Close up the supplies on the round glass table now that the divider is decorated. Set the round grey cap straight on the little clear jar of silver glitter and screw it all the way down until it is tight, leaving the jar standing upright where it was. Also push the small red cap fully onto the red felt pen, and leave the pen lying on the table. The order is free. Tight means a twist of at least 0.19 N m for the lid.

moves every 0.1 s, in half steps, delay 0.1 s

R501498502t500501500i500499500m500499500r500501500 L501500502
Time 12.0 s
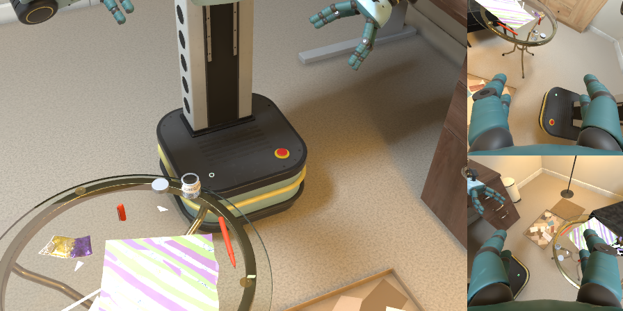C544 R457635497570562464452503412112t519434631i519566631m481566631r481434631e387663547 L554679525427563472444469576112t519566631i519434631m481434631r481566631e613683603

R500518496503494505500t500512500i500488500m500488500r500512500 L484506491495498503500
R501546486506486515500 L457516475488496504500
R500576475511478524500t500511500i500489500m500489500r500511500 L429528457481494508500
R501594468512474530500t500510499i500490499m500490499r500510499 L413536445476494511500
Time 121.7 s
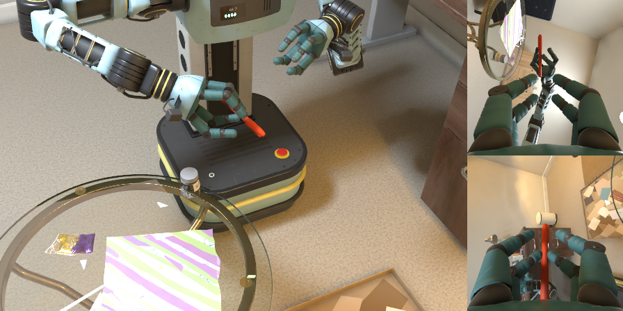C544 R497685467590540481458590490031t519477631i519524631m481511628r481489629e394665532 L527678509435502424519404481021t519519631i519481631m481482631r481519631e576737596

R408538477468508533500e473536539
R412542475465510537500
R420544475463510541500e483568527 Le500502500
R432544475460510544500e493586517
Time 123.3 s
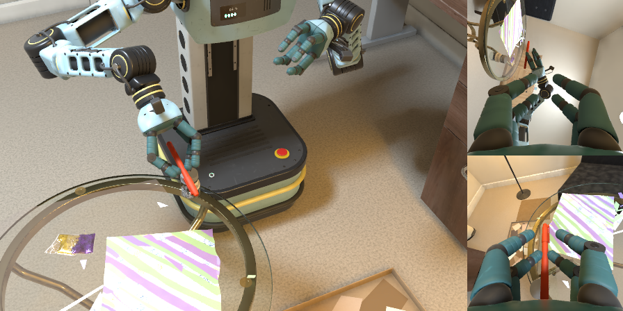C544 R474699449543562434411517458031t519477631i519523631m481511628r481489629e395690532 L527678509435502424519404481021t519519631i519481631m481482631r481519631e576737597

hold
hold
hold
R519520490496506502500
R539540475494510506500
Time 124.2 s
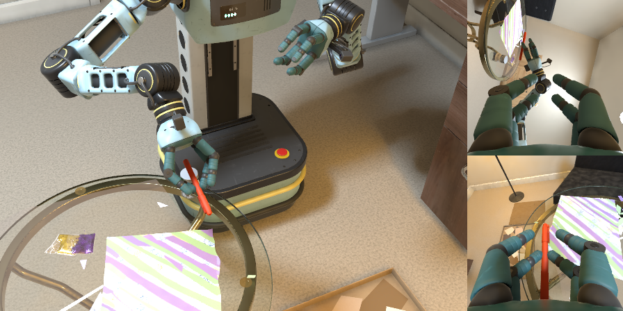C544 R484709442533559427407509465031t519477631i519523631m481511628r481489629e409703524 L527679509435502424519404481021t519519631i519481631m481482631r481519631e576736597

R561568462486516508500
R550560471489514508500
R538556477489512506500
R527554483491510505500e541524496
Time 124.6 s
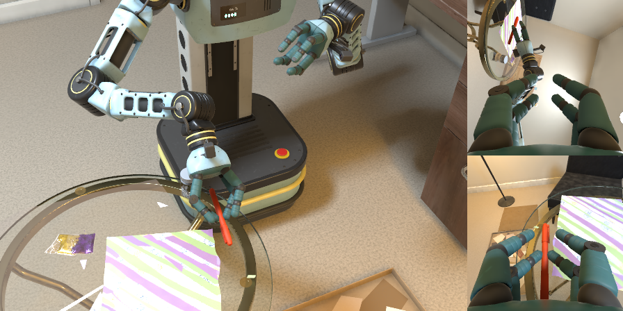C544 R493720435525556421404503472031t519477631i519523631m481511628r481489629e419709521 L527679509435502424519404481021t519519631i519481631m481482631r481519631e576736597

R521550489495508503500e530520500
R514542492496504502500e519514501
R507532496
R504522498
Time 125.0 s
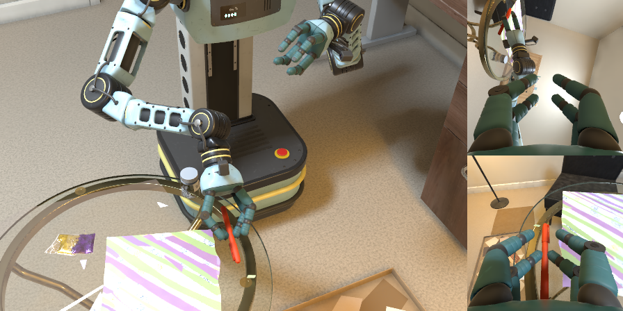C544 R497728432519553418403500477031t519477631i519523631m481511628r481489629e425713521 L527679509435502424519404481021t519519631i519481631m481482631r481519631e576737597

R503514501
R501510502
hold
hold
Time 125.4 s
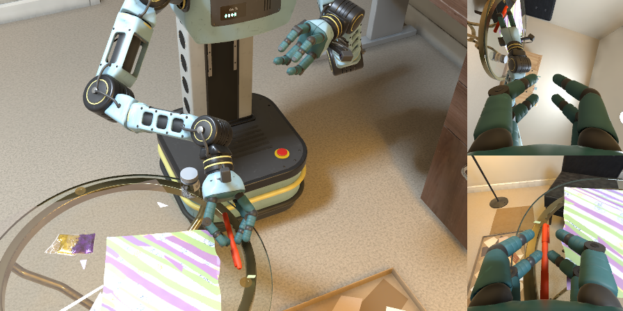C544 R498732432519553417403500477031t519477631i519523631m481511628r481489629e426714522 L527678509435502424519404481021t519519631i519481631m481482631r481519631e576737597

hold
Rm500490496r500510496
Rm500497499r500503499
Rt500501500i500499500m500501500r500499500
Rt500502500i500498500m500500499r500500499
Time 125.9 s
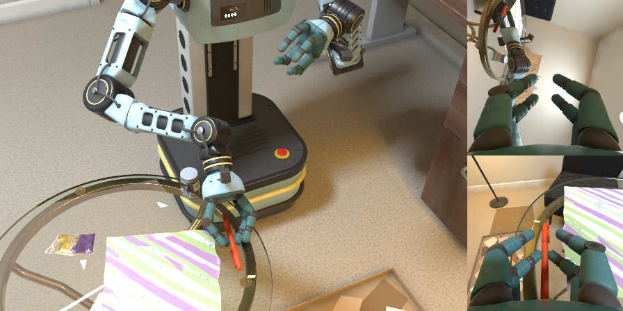C544 R497732432519553417403500477031t519477631i519523631m481511629r481488629e426714522 L527678509435502424519404481021t519519631i519481631m481482631r481519631e576737597

Rm500499500r500501500
Rr500501500
hold
Rm500498499
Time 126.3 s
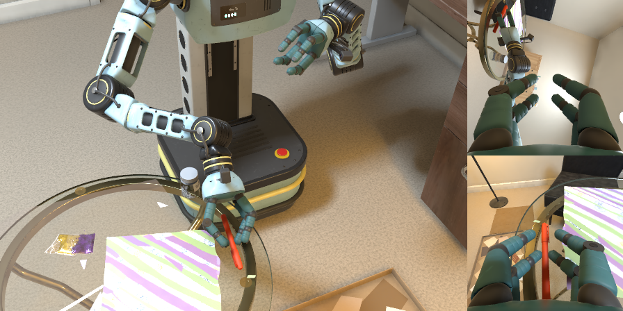C544 R498732432519553417403500477027t519478631i519522631m481512629r481487629e426714522 L527678509435502424519404481021t519519631i519481631m481482631r481519631e576737597

hold
Rm500497499
Rm500497499r500502500
Rt500498500i500502500m500499499r500500499
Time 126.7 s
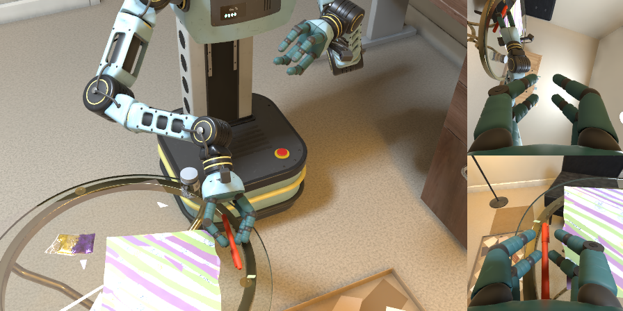C544 R497732432519553417403500477027t519479631i519522631m481512629r481487629e426714522 L527678509435502424519404481021t519519631i519481631m481482631r481519631e576737597

hold
Rr500499499
Rm500500499
hold
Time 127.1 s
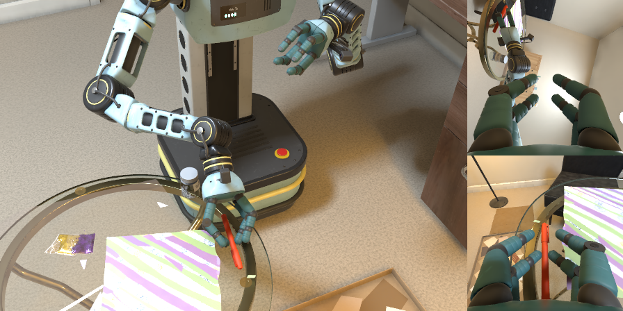C544 R498732432519553417403500477030t519477631i519523631m481512628r481487629e426714522 L527679509435502424519404481021t519519631i519481631m481482631r481519631e576737597

hold
R501496502
R501494502r500500501
R501492502m500500501
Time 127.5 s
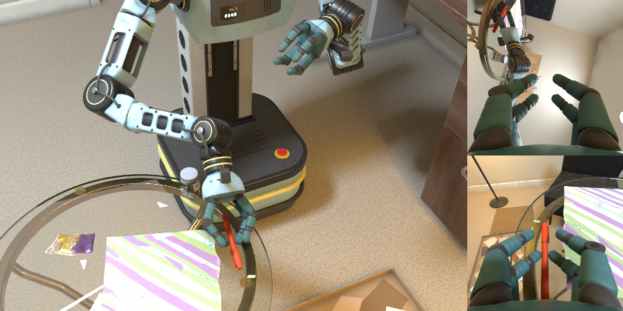C544 R498732432519553417403500477031t519477631i519523631m481513628r481486629e426714522 L527679509435502424519404481021t519519631i519481631m481482631r481519631e576737597

R498490501
hold
Rm500506501r500494501
R501498502m500508502r500492501
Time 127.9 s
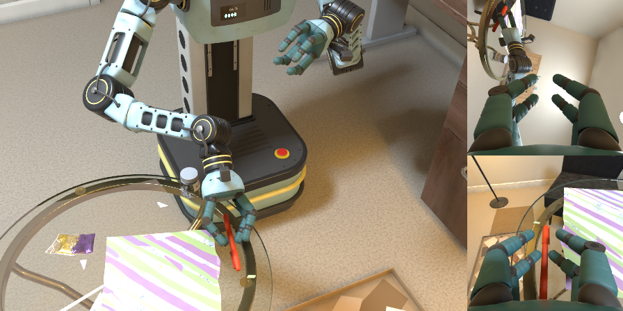C544 R497731432519553417403500477031t519477631i519523631m481513629r481486629e426714522 L527678509435502424519404481021t519519631i519481631m481482631r481519631e576737597

Rm500509502r500492501
hold
Rm500504501
R501484502
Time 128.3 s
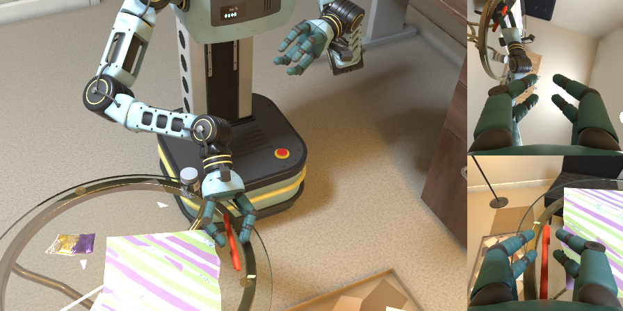C544 R497731432519553417403500477031t519477631i519523631m481521630r481478630e426714522 L527679509435502424519404481021t519519631i519481631m481482631r481519631e576737597

R501464502r500499501
R498444505501498502500
R498434513505496502500
R494422523511490503500e488464482
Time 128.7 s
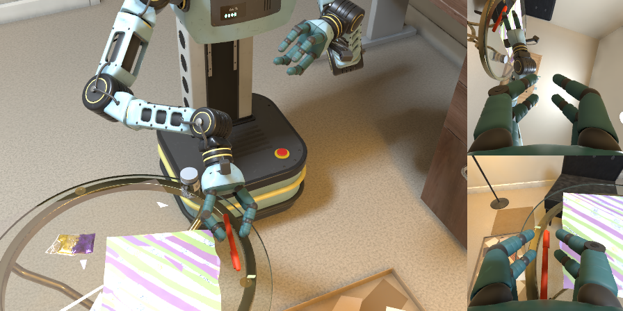C544 R497725432519554418403500477031t519477631i519523631m481523631r481477631e426713521 L527679509435502424519404481021t519519631i519481631m481482631r481519631e576737597

R493408533516486505500e486454478
R490400540520482507500
R491400541523480508500
R492412536522482506500
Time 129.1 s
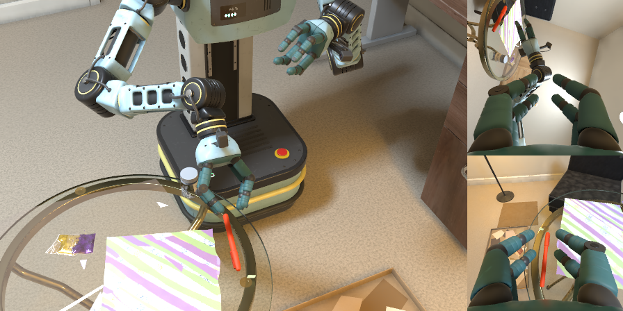C544 R496710438524561425405499469031t519477631i519523631m481523631r481477631e423706518 L527678509435502424519404481021t519519631i519481631m481482631r481519631e576736597

R494428531517486507500
R496452522511490503500
hold
R500490504503498501500
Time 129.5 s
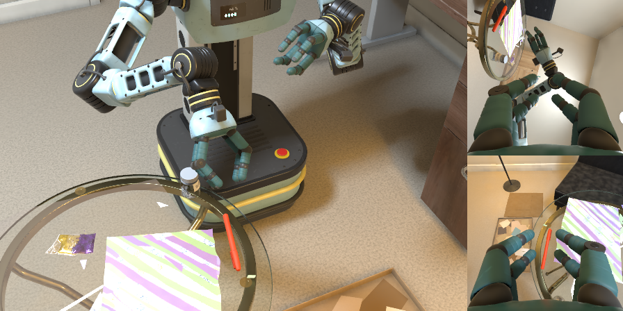C544 R495699443528569433408500461031t519477631i519524631m481523631r481477631e424700514 L527679509435502424519404481021t519519631i519481631m481482631r481519631e576736597

hold
hold
hold
hold
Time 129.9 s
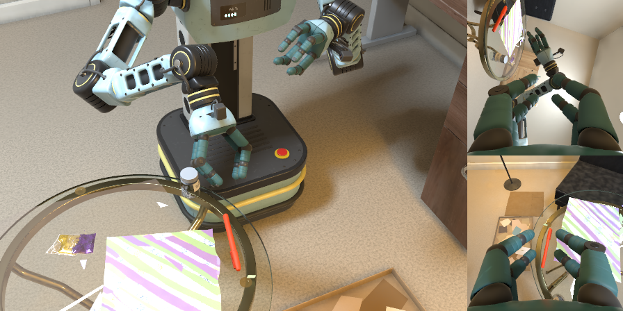C544 R495699443528570434408500461031t519477631i519523631m481523631r481477631e424699514 L527679509435502424519404481021t519519631i519481631m481482631r481519631e576736597

hold
hold
hold
hold
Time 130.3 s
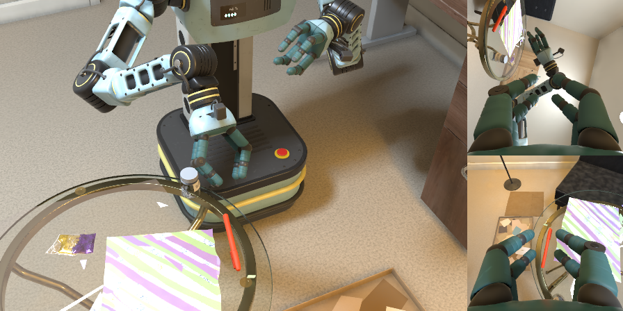C544 R495699443528570434408500461031t519477631i519523631m481523631r481477631e424699514 L527679509435502424519404481021t519519631i519481631m481482631r481519631e576736597

hold
hold
hold
hold
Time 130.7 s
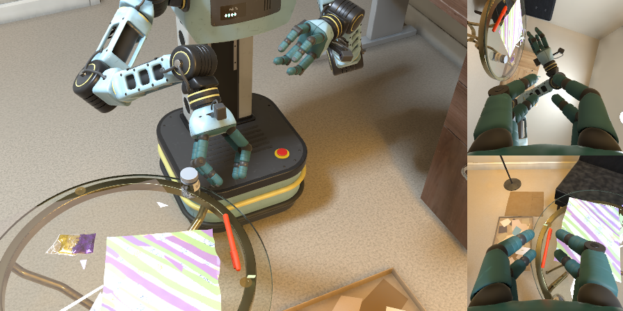C544 R495699443528570434408500461031t519477631i519524631m481523631r481477631e424700514 L527679509435502424519404481021t519519631i519481631m481482631r481519631e576736597

hold
hold
hold
hold
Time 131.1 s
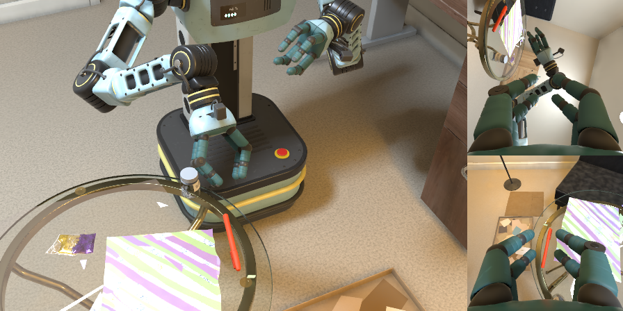C544 R495699443528570434408500461031t519477631i519524631m481523631r481477631e424700514 L527679509435502424519404481021t519519631i519481631m481482631r481519631e576736597

done
